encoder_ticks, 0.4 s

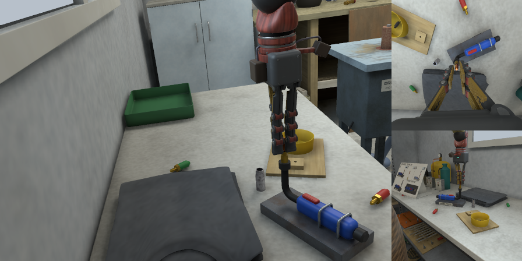R joints 6 35 15 82 0 48 10, 691 -69 946, -1 0 -100, 28 96 0, 16. Torso joints 250. Camera 1091 444 1264, -37 -84 -40, -89 45 -12
2116,2450,2215,2986,2046,2591,2166,16,250

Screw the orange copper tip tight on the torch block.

2111,2443,2222,2986,2045,2589,1554,16,250
